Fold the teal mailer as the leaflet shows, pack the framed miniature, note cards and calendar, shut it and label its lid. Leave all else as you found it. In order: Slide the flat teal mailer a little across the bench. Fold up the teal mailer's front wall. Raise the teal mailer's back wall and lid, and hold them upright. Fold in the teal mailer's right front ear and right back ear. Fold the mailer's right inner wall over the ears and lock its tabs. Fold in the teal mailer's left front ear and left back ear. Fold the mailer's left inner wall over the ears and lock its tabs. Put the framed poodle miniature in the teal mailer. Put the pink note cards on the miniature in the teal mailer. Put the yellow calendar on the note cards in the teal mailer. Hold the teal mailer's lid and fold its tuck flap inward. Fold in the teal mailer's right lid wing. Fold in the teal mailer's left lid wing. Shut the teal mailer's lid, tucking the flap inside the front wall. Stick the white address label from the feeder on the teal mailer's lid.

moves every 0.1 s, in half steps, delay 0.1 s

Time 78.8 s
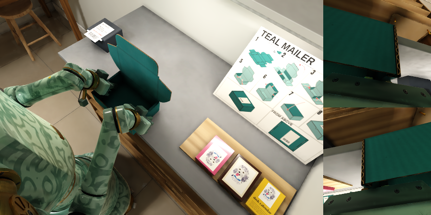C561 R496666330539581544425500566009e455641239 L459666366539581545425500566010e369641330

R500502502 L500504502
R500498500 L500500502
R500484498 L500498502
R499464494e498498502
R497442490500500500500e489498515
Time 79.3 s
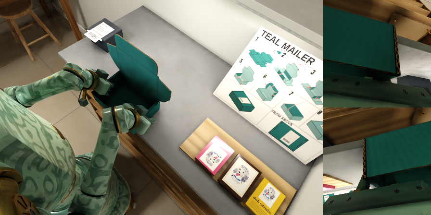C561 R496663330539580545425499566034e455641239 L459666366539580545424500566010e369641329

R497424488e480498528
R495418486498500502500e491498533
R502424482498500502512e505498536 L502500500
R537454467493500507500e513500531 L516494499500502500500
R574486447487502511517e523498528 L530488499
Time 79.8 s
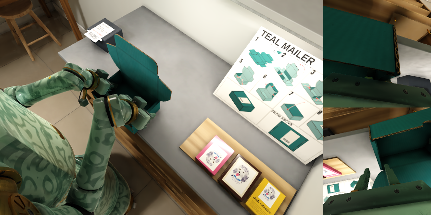C561 R497644325538582544425499566046e453641245 L460666366539580545424500566010e369641329

R591500438485502513500e534498525 L542488498500504500500
R593502437485502513513e535496531 L546496496
R591502438485502513500e536492543 L546498496500504498500
R589502436483504512513 L542498496500504498500
R591502436483504512500 L526498498
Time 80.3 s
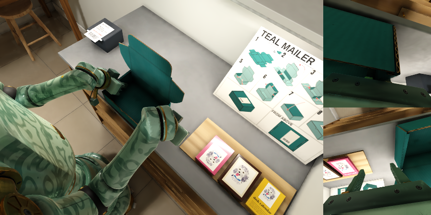C561 R521644309527591532426498567084e461640254 L471664366540580544427499568010e379641330

R593502437485502513512
R593500436485504513500 L500500500
R593498436483504512513e561460573
R591500436483504512500e565450571
R583500440485502511500e572454542
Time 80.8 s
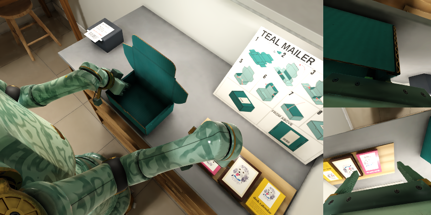C561 R546645292516597519427499569110e476633271 L473664365541580544427500568010e382640331

R551498463491502507500e549474514
hold
R500498498
R498498500498500498500
B500499500
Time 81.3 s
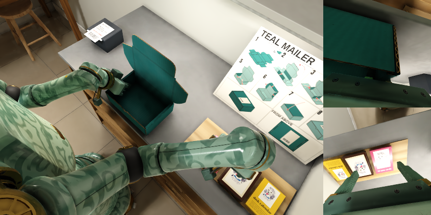C561 R555645285511598513428499569110e486626277 L473664365541580544427500568010e382640331

B504491499
B509477498
B514465497
B515460496
B513465497
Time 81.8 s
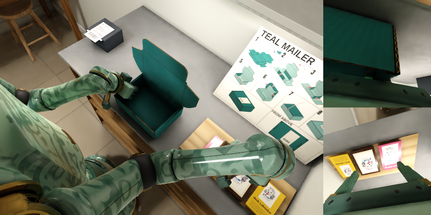C561 R566645280512599513428500570110e494626272 L485664360541580544428500569010e390640327

B508480498
hold
R492494505
hold
hold
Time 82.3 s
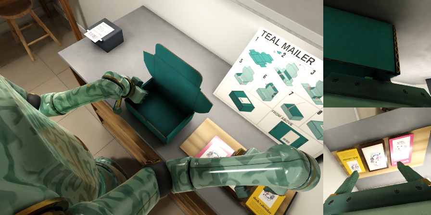C561 R573644276512599513429500570110e504626268 L492664357542580543428500569010e400640323

hold
hold
hold
R509524509500498500497e504512476 L500502500
R522550518e509522447 L500504500
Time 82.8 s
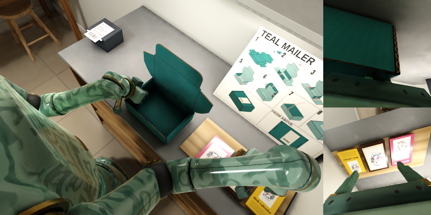C561 R573645276512598513429499570110e504626267 L492665357542580543428500569010e400640323

R526562520500498498500e514522436 L500504498
R522560518500498498497e515516440 L500504498
R511550511 L498504500
R504536504500500498497 L498502500500500500523
R500518502 L500502500
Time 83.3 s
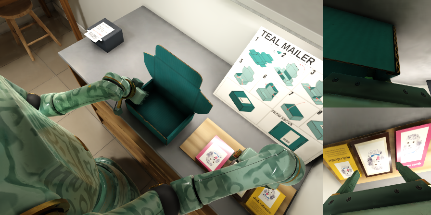C561 R578660280512599512428500569101e507631254 L492666357542580543428500569010e400640324

R498506500
R500500500
hold
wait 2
R500502500
R500504498
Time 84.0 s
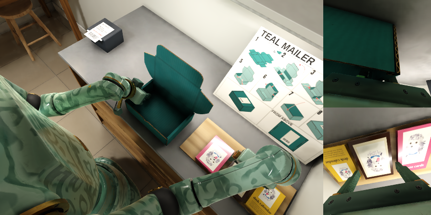C561 R578662280512599512428501569101e507632252 L492666357541580543428500569033e400640324

R500508498
R502508500
R500510500
R500510498
R500510500
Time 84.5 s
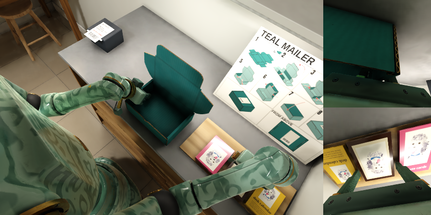C561 R578664280513598512428501569101e507632250 L492666357541580543428500569033e400640324

R500498500 L500500500
hold
R500500500
hold
hold
hold
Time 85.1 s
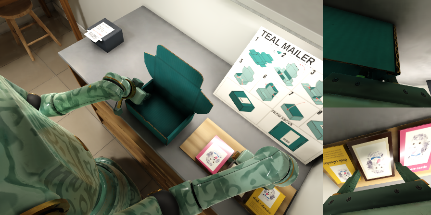C561 R578664280513599512428501569101e507632250 L492666357541580543428500569033e400640324

R498500500
hold
R498504502
R498508502
R498512502
R498516500 L500500500
R498516500502498504497
R498514500502498504497
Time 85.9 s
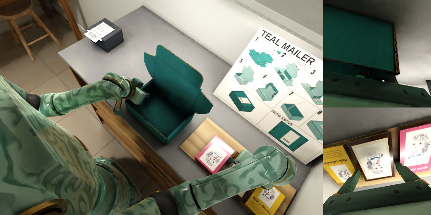C561 R578664280514598511428503569101e506632250 L492666357541580543428500569033e400640324

R496514502505500506497
hold
R498514502505500506497
hold
R498508502504500504497
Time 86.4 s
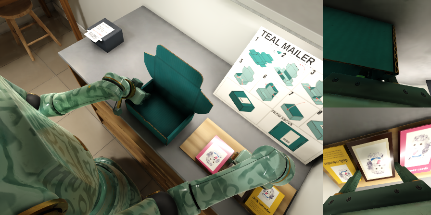C561 R578665280514598511428503569095e506633249 L492666357541580543428500569033e400640324

R498504502502500502497
R498494502500500502497 L500488498
R498474502500500502497 L498466496
R500442502 L493438493
R500414500500500500497 L491416489e528496473
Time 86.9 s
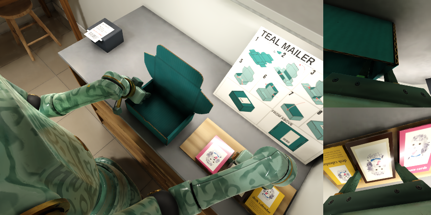C561 R578664281512599512428500569095e506632251 L492663356541580543428500569033e401640322

R498422498 L491426491e527496486
R498460500 L496464496e514498497
hold
L500498500
hold
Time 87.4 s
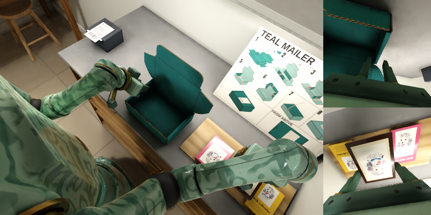C561 R578650281512598512428500569095e507628261 L491649355541580543428500569033e405640319

Le497500514
Le494498543
Le491496561
R492496503502496498500 L498498500494498501500e495494557
R459488514511478487500 L488490505472490500500e517496507
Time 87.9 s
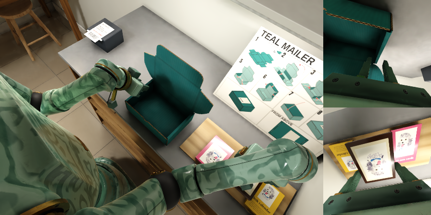C561 R578650280512599512428501569095e507628261 L491649355541580544428500569033e404639326

R428480527520464476500 L481482508452482498500e539496460
R441484519516474480500 L484486503464486499500e524496494
L494494499e495494557
R498500502 Le480488590
R500500502500498502500 L502500502e481480598
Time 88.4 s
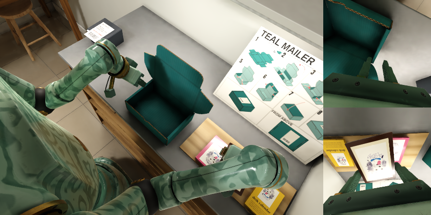C561 R567647284522594525417504555095e496634257 L488646355538589526421516560033e407638331

Le483470602
Le485460602
Re508504477 L498500498498500500500e491466575
Re521510448 Le495482535
R502498498e532510427
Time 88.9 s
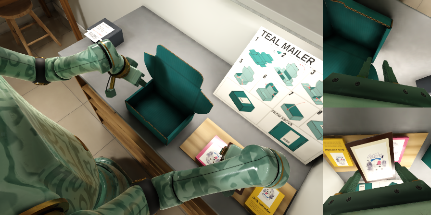C561 R567647285521594526416504554095e496634256 L488647356538589527421516559033e404630355

Re537504416
Re542498412
R498498500e546490410
R498498500e550480409
Re552468411 L500498500
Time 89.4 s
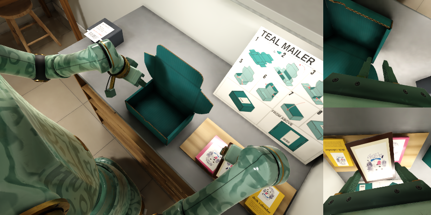C561 R567647284521595525416504554095e507634234 L488647356538589526421516560033e403630356

Re555460417
R500498500e555452423
Re554446431
Re553438437
R498496500e551434445
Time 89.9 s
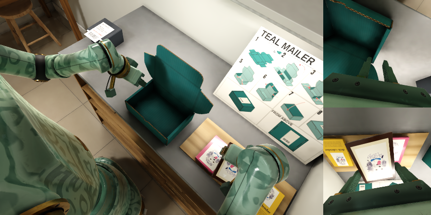C561 R567647284521595525416504555095e524620210 L488646356538589526421516560033e404630357

Re548430456
R485494507500492498500e543432464 L496496502492496499523
R438486524499468494500e526456480 L487488507468486499500
R391480542497446494500 L477480514446478499500
R374480555492436497500 L474478520436474500500
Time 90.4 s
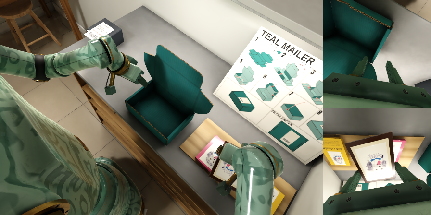C561 R561646286520594527411506546095e532607203 L487645356537591519419522554055e403630357

R375482565488432499500 L474478528434472500500
R382486575486430501500e511526595 L477478530434472498500
R387492582486428503500e506526616 L477476530436472498500
R394496592488428505500e499522627 L477476530436474498500
R404500599490430505500e490516633 L481474530436474498500
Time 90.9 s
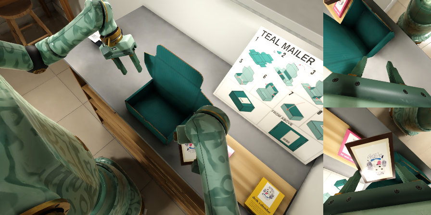C561 R529643304504597524402508484095e535612223 L480640364539588472410543510056e397626364

R415504604490430505500e476510635 L492474527436474498500
R425514603492436505500e461510626 L504476524436474500500
R438536592496454504500 L518478518436474500500
R454562572498474502500 L529478515436472498500e519506492
R473584541500490502500 L535478515436472498500e525510486
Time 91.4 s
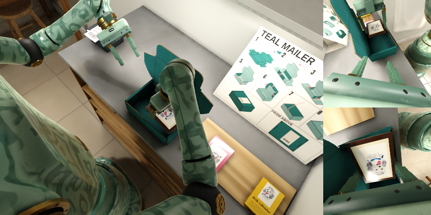C561 R507647331489598513427501431095e527616256 L480633371552559438414535462056e393623368

R489592515 L537480515436472498500e525510484
R500572502 L536478517436472498500e522510482
R502544500 L530482517444476499500e518510482
R502520498 L517490511468486499500
R502506498502502498508
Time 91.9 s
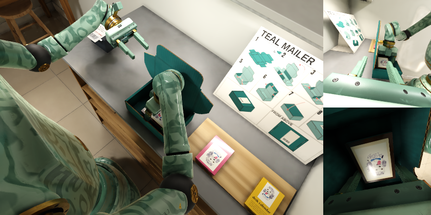C561 R503666337487598512431500428095e516624259 L489628375569517430429502430056e399626363

hold
R502500498500500500500
hold
hold
hold
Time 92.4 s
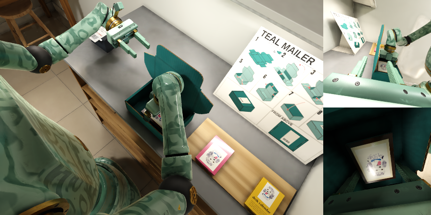C561 R504667337488598513431501428103e516624258 L490628376571514431430499428056e400626363

hold
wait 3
R507456489
R516414478500502500500
R523406470500508500500 L500498498
R529424461500518500500
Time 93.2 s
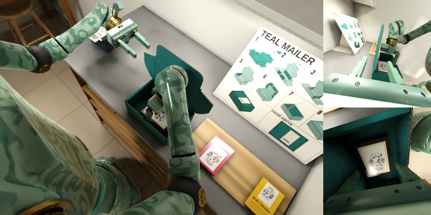C561 R506655334488598513430501429103e520621257 L490628376571514431430499428056e400626363

R538454448498538502500
R549480437498556502500e534490433
R556494433498566500500e527494423
R560496434500568500503e525490425
R565496438500566500500e522486428
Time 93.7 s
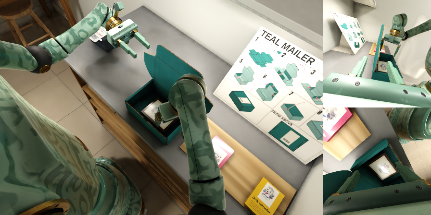C561 R519647319495598517405501467103e531616243 L490628376571514431430499428056e400626363

R569494442498566500500e518482434
R571494445498566500500e517480440
R572496447500566500500e515478444
R576496451500566500500e514478451
R580494453500566500500e512476459
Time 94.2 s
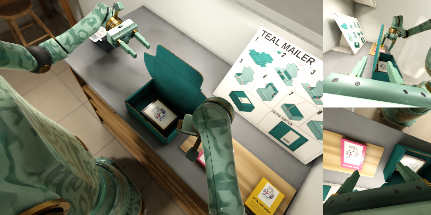C561 R538646304506598517404500529106e536611225 L490628376571514431430499428056e400626363

R584496456498566500500e511478467
R579496461498560500500e510480477
R550496475500538500500
hold
hold
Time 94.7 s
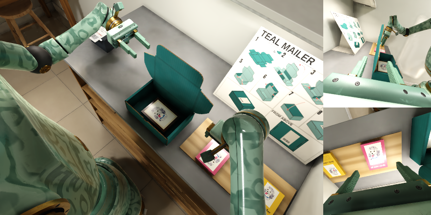C561 R556645295512598513429500571106e538606217 L490628376571514431430499428056e400626363

hold
hold
R502538502500498500497
R502574502
R502578500500500500497
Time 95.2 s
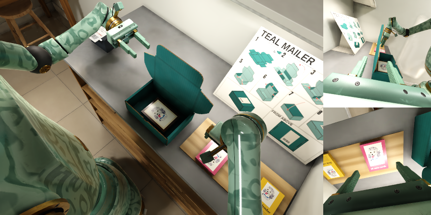C561 R556651295512598513429500570103e537607217 L490628376571514431430499428056e400626363

R502564500500500500496
R500554500
R498544500
R500524500
R500508498
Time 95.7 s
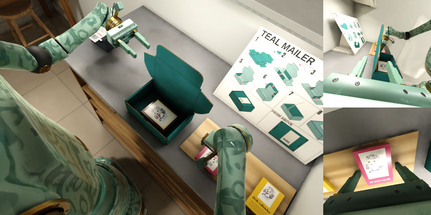C561 R556666295512599512429500570099e532614218 L490628376571514431430499428056e400626363

hold
hold
R500498500500500500497
hold
R500498500500500500497
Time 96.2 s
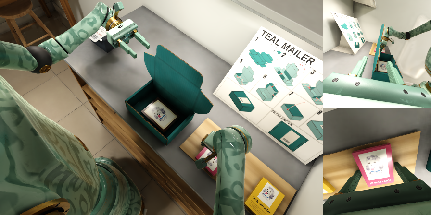C561 R556666295512599512429500570096e532615218 L490628376571514431430499428056e400626363

hold
R498500500500500500497
hold
R500500500500500500497
hold
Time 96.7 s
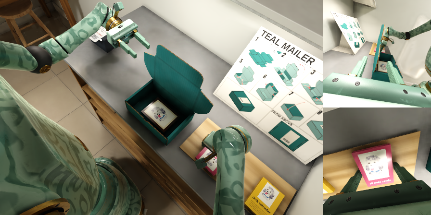C561 R556666295512599512429500570086e532615218 L490628376571514431430499428056e400626363

R500498500500500498497
hold
R498498500500500500497
hold
R500496500500500500497
R500480498500500500497
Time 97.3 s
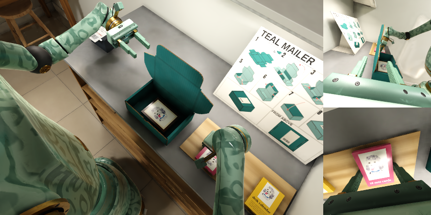C561 R556666295512599512429500570084e532615218 L490628376571514431430499428056e400626363

R500458498500500500497
R500428500
R500412500
R498440500500500500497e516480503
hold
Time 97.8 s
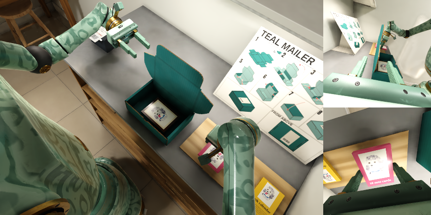C561 R556652295512598512429500570084e536609218 L490628376571514431430499428056e400626363

hold
R500498498
R500498498
hold
hold
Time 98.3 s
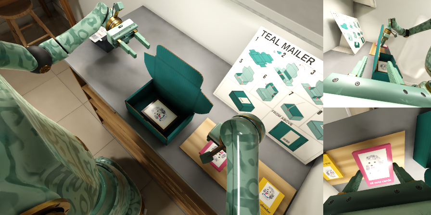C561 R556650295512598512429500570084e537609218 L490628376571514431430499428056e400626363

R449488515500472500500
R400478529500444500500
R389474536500434500500
R397478537500434500500e495514539
R407484540500434502500e492518547
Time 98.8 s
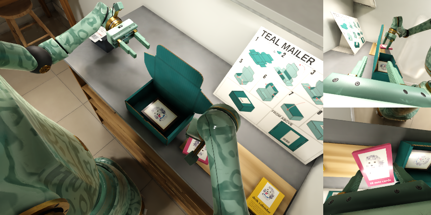C561 R535645302506598516405501532084e536610223 L490628376571514431430499428056e400626363

R416486544500434502500e491516555
R426488547500434500500
R436494548500434500500
R446498551500434500500
R457500554500434500500e480514566
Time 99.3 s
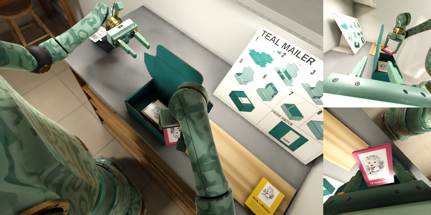C561 R517643314496599517403501476084e534613236 L490628376571514431430499428056e400626363

R467502557500434502500e474514567
R475508560502438500500e470512565
R475526558502454500500e461520558
R473548553502472500500
R481570536502486500500
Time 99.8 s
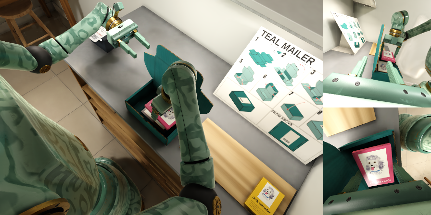C561 R509648329488598512428500430084e527617253 L490628376571514431430499428056e400626363

R491580517
R498566502
R500544498
R500522498
R500506498500502500509
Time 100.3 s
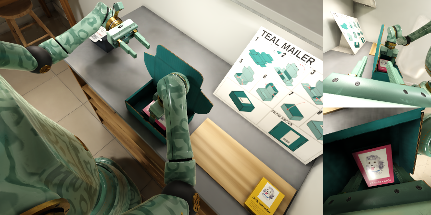C561 R507664333487598512432500427084e517625255 L490628376571514431430499428056e400626363

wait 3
R500500500
hold
hold
R500450496
R503406492500504500500
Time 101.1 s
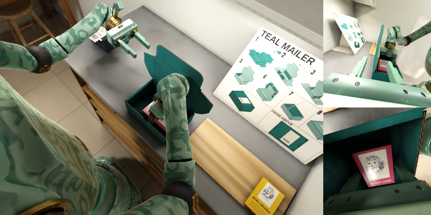C561 R507664333487598512431500428093e517625255 L490628376571514431430499428056e400626363

R516414476500520500500e543468492
R530448459500540500500e539480464
R547474444498558500500e535488443
R558488435498568500503
R564494430500572500500
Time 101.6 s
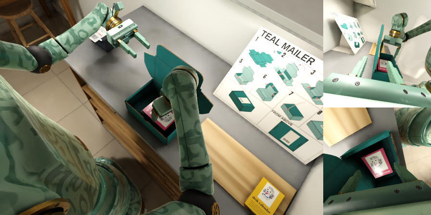C561 R515647323493598516411501455095e529618244 L490628376571514431430499428056e400626363

R568496428500572500500
R576496425498572500500e521482420
R582496424498572500500e515480420
R587498422500572500500e513474421
R593496419500570500503e511470423
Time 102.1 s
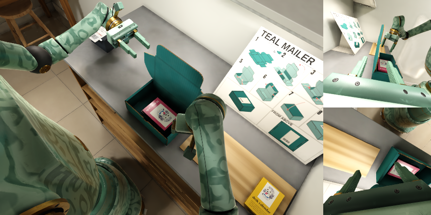C561 R535646303504598517402500522096e534613222 L490628376571514431430499428056e400626363

R597496417498568500500e510466427
R601496417498564500500e508464433
R605496416500544500500e502466438
R609496414500524498500e499468444
R611496416498512498500e500470454
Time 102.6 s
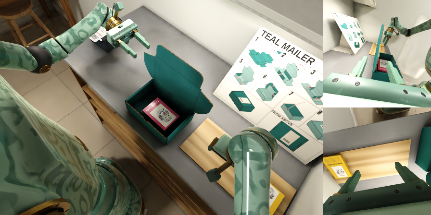C561 R560646283511599513426499568099e536605207 L490628376571514431430499428056e400626363

R611496418498506498503e501474468
R611496418e502480480
R604496424
R564498454
R521498484
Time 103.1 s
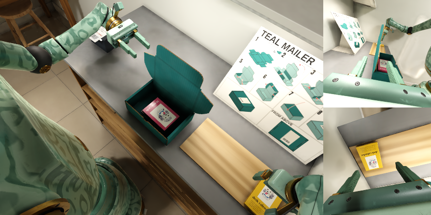C561 R590645261512599512431500572102e536599199 L490628376571514431430499428056e400627363

hold
hold
hold
hold
R498538502502498500497
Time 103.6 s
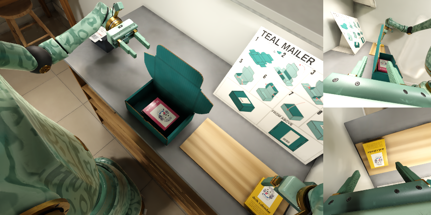C561 R593645258513599511430501572102e537598199 L490628376571514431430499428056e400626363

R494574503
R494580501502498500497
R496564498
R498552498
R498544500
